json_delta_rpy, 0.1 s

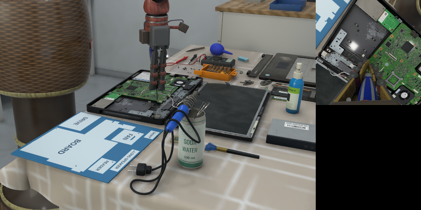R 438 -345 64, 0 0 -100, -29 96 0, 10. Base. Camera 416 -1443 457, 2 92 -39, 100 -2 1

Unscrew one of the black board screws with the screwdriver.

{"arm": {"position": {"x": -0.2, "y": 0.1, "z": -0.4}, "rotation": {"roll": -0.2, "pitch": 0.1, "yaw": -2.5}, "grip": 0.01}}
